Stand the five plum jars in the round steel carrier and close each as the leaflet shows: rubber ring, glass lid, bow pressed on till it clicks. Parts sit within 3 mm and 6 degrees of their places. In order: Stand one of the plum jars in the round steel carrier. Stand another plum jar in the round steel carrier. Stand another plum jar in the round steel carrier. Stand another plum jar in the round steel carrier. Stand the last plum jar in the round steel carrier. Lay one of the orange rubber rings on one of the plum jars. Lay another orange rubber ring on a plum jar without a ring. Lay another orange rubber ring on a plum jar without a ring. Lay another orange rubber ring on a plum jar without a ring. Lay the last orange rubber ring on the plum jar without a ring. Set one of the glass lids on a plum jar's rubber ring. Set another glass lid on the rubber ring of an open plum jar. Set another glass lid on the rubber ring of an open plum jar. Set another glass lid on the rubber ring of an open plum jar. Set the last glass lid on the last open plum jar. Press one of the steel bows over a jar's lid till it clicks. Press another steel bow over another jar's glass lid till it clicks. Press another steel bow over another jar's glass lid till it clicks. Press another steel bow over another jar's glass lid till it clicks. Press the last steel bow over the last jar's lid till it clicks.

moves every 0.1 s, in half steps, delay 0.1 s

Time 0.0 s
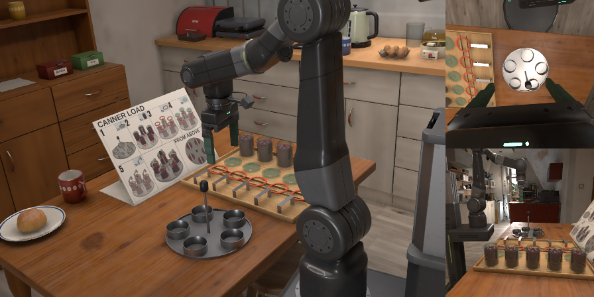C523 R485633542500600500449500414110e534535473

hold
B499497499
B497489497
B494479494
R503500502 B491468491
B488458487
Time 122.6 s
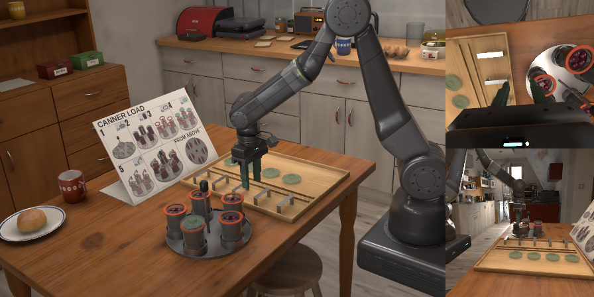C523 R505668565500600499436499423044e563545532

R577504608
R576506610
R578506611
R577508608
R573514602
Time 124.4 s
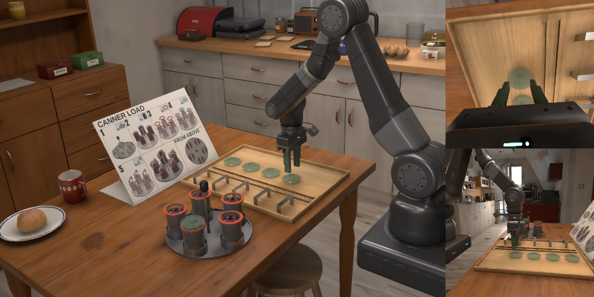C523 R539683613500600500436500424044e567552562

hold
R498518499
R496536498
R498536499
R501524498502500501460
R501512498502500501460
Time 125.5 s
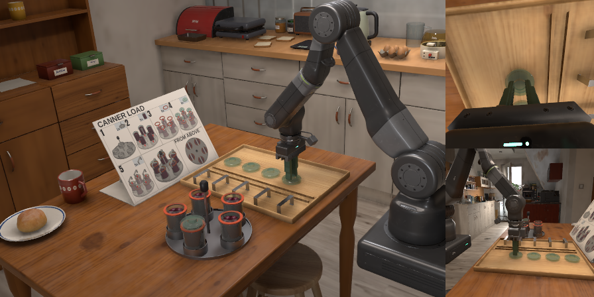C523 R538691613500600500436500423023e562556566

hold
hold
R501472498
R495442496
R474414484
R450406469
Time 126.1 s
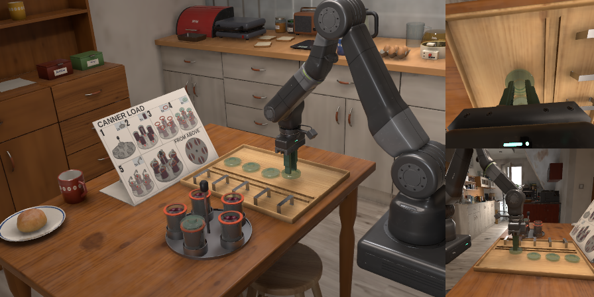C523 R537683612500600500436500424023e565553563

R423426455
R402454444
R390478437
R389486434
R390490432
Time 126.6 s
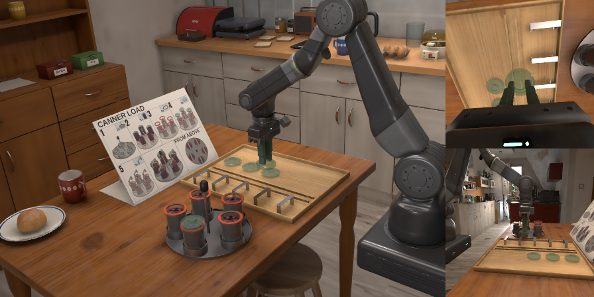C523 R514669599501600500436501424023e563549550

R392490428
R395490426
R397490422
R400490419
R403490418
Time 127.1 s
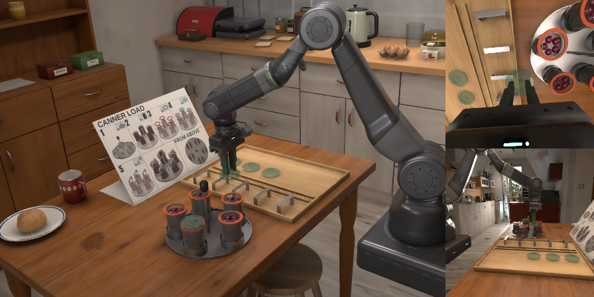C523 R485666579501600500436501424023e551554541

R406490415
R408490411
R409490410
R412492411
R426496424
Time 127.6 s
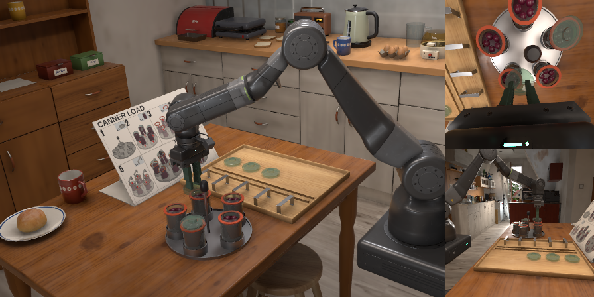C523 R459664556501600500436501424023e538562530

R443502440
R465514465
R485524485
R499518497
R503504499
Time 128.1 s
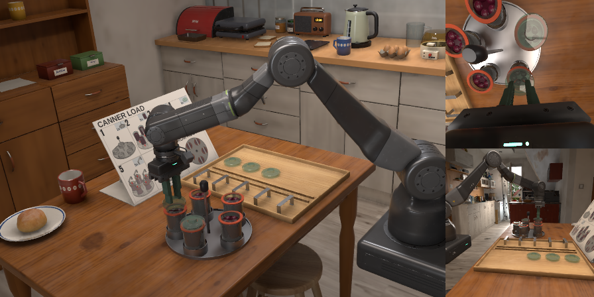C523 R448668545501600500436501424023e529569524

hold
R502498501
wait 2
R504496502
hold
R504498502
hold
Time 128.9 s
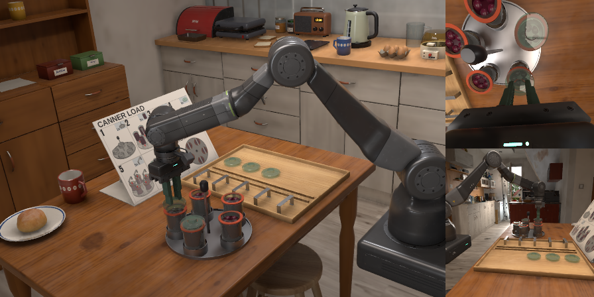C523 R448668545500600500436500423023e529569524

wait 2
R504504502
R504510500
R503514499
R503514499
hold
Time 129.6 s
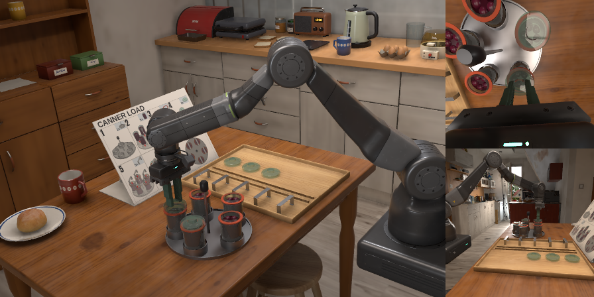C523 R448670545500600500436500423023e529570524

hold
hold
R502500501500500500521
hold
hold
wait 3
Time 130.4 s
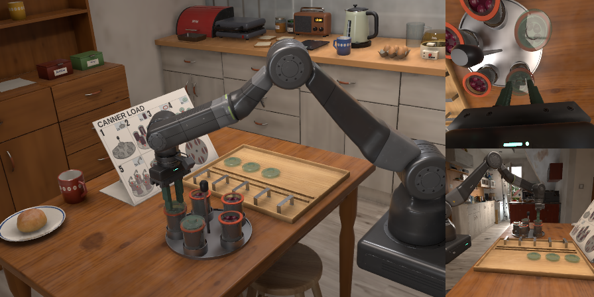C523 R448671545501600500436500423043e528571524

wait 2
R507472505
R516450514
R540456539
R562480567
R580498587
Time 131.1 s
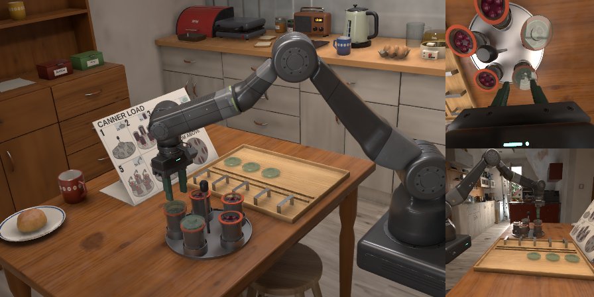C523 R452665549500600500436500423044e532566526

R589510596
R592516599
R594516600500500500500
R594516600
R594516600
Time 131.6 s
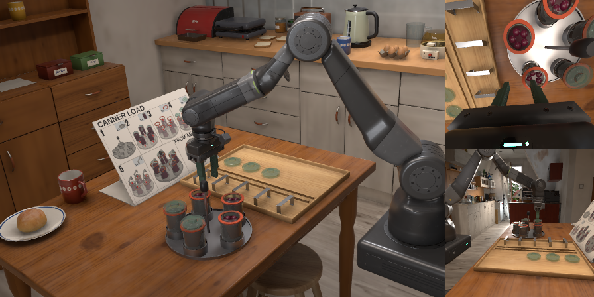C523 R474667574500600500436500423044e543558538

R592516599
R594516600
R594518600
R592518599
R592516599
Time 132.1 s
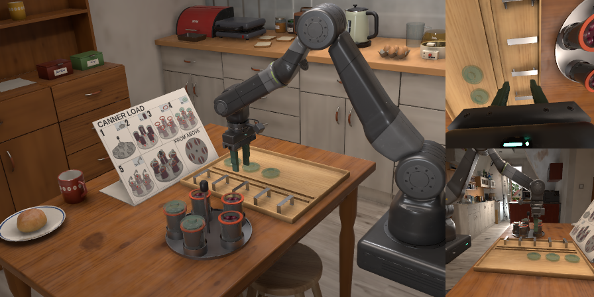C523 R499672601500600499436499423044e553556552

R591518597
R580522586
R565528570
R539532541
R517534516
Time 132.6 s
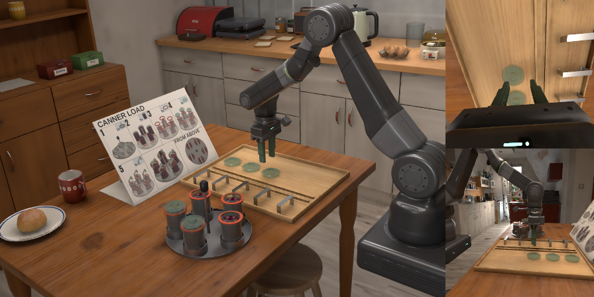C523 R521678625500600499436499423044e559559567

R504522502
hold
hold
R501498498
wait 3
R500500496
hold
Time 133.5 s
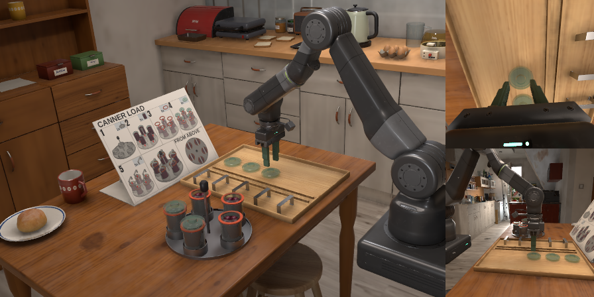C523 R523683627500600500436500423044e558561569

hold
hold
R499516497
R499534497
R499536497
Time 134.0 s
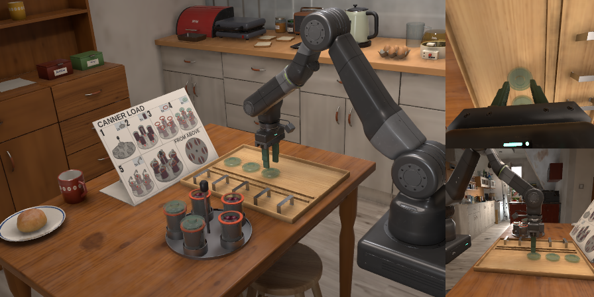C523 R523686626500600500436500423044e557562570

R499524497500500500460
R501514498500500500460
R500506500502500501460
hold
R501498498500500500477
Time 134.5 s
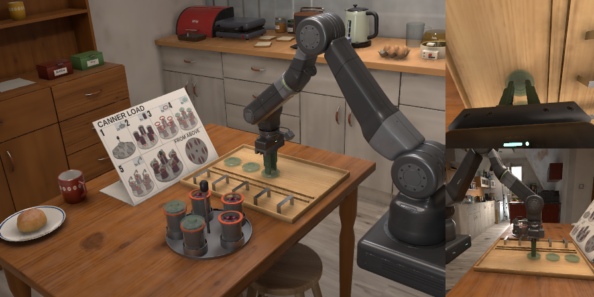C523 R522691626500600500436500423023e555565572

hold
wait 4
R501470494
R496442483
R484432452
R471440417
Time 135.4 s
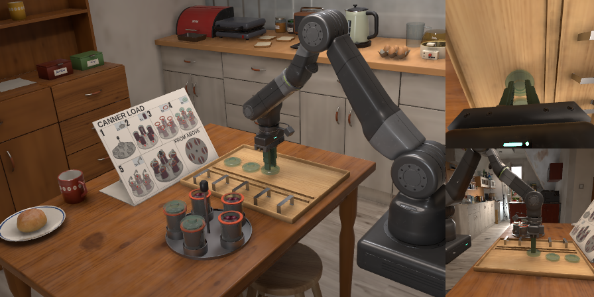C523 R522685625500600500436500423023e557561569

R461452391
R459464379
R458468377
R456468376
R457468374
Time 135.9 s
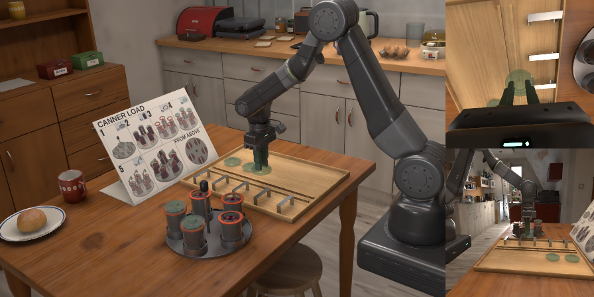C523 R512673598500600501436501423023e559551549

R457470374
R456470376
R456470376
R456468376
R456468376
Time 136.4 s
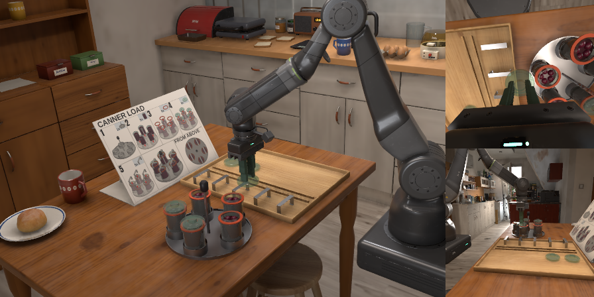C523 R500665564501600501436501424023e562546532

R458470377
R457476383
R466502404
R475532432
R487544464
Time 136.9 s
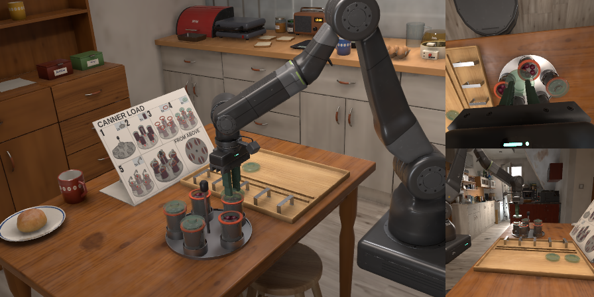C523 R489660534501600501436501423023e561545519

R497538488
R501522498
hold
hold
hold
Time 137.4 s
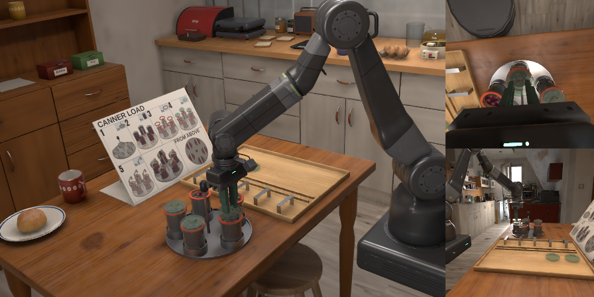C523 R487668529500600500436500423023e556548517

hold
hold
R503498503
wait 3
R502504501
R502512501
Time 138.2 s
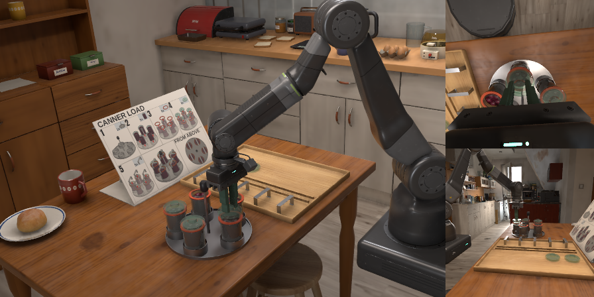C523 R487668529500600500436500423023e556548517

R504516500
R504514500
hold
R502502501
hold
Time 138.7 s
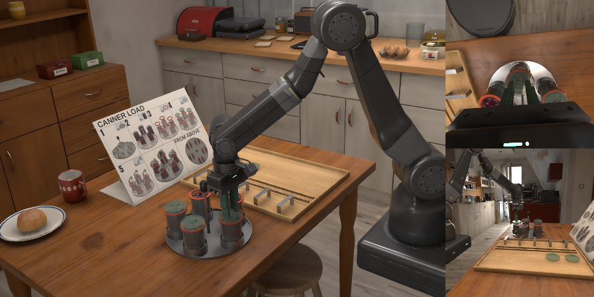C523 R487671529500600500436500423023e554549517

hold
R502500501499500502521
hold
hold
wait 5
R504474506
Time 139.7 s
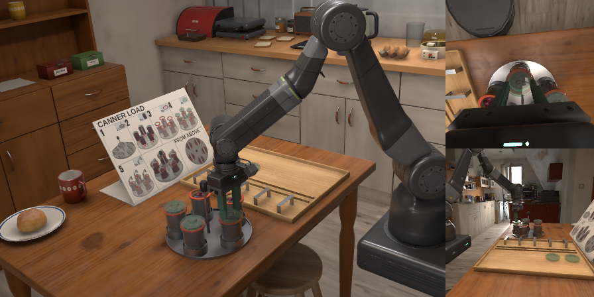C523 R487671529500600500436500423044e554549517

R504454515
R509456543500500500500
R514476574
R519496602
R521508616
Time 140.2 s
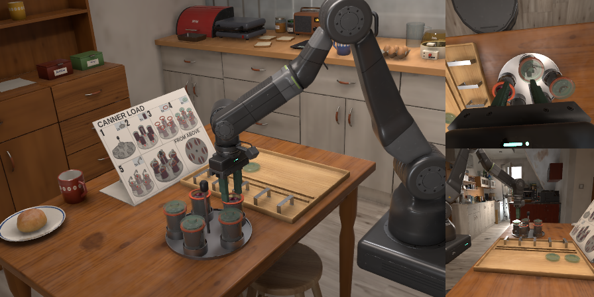C523 R489664541500600500436500423044e558547521

R522514623
R522516623
R522516623
R522516623
R524516624
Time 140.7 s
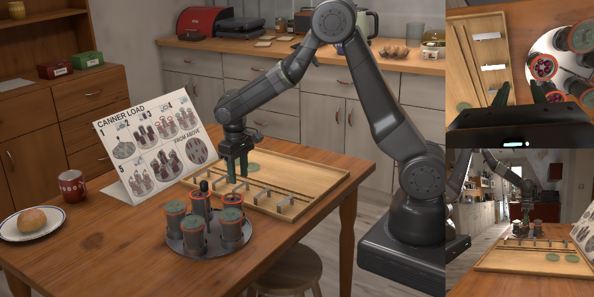C523 R495668573500600499436499423044e556549535

R524514624
R522514623
R522516623
R523516622
R523516622
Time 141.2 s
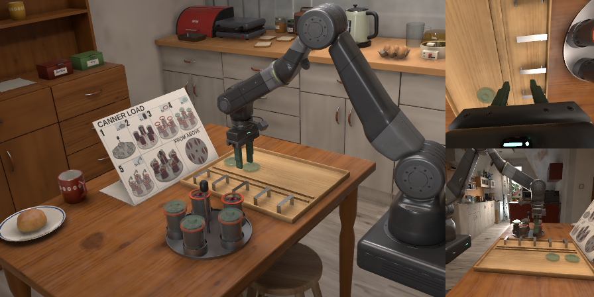C523 R500672607500600499436500423044e553556553

R521514621
R520516618
R519522602
R516530579
R509532543
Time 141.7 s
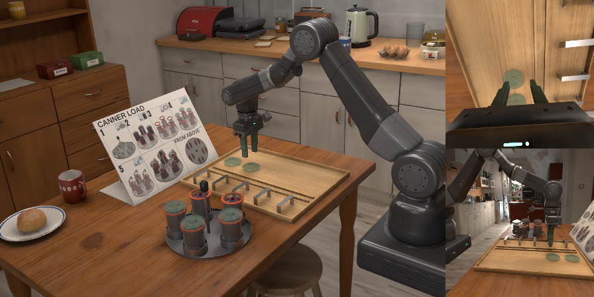C523 R505678637500600499436500423044e551568572

R504530517
R501518503
R501506498
hold
hold
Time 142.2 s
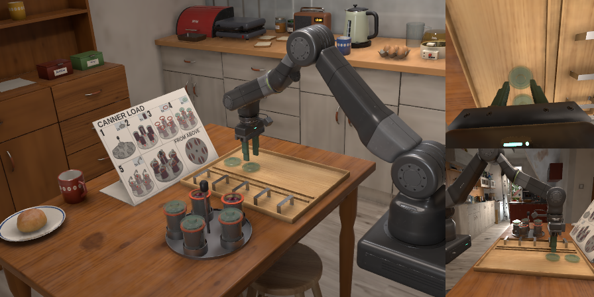C523 R506683641500600500436500423044e549573577

hold
hold
hold
R500498496
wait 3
R498518499
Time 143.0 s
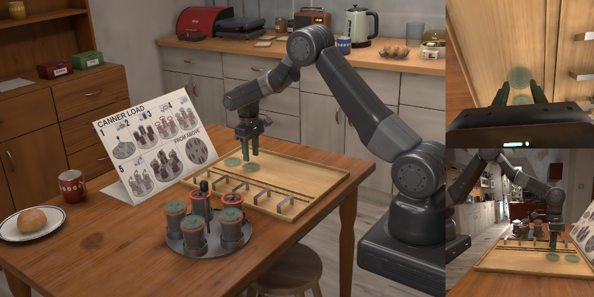C523 R506683640500600500436500423044e549573577

R498536499
R499536497
R501522498500500500460
R501512498500500500460
R501506498500500500460
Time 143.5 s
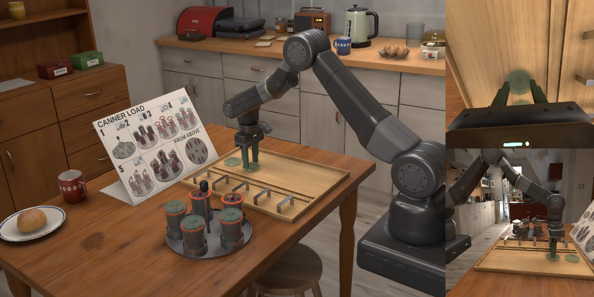C523 R506690640500600500436500423044e547576578

hold
hold
R500498500500500500474
hold
hold
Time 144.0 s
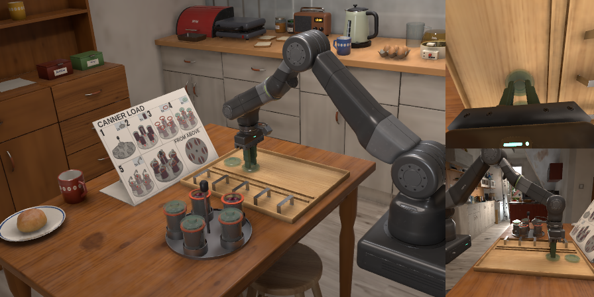C523 R505691640500600500436500423023e547577579

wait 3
R499474493
R493450482
R478442451
R460452421
R448458401
